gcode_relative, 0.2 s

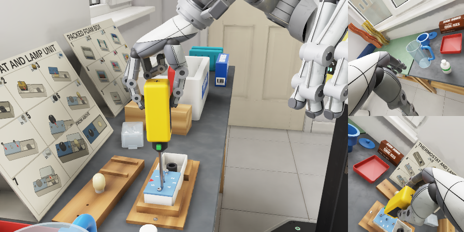R 638 -52 235, -1 1 -100, 76 -66 -1, 36, tips 14 23 134, 26 75 135, 8 76 135, -11 47 60. L 618 270 339, 0 0 -100, -100 0 0, 104, tips 9 10 133, 25 -112 135, 6 -113 135, -11 -113 131. Base. Camera 947 449 443, -52 -76 -38, -82 57 0

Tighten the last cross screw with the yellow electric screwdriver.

T1 G91 G1 X0.4 Y0.4 Z3.2 A0.0 B-0.1 C2.3 S21.1
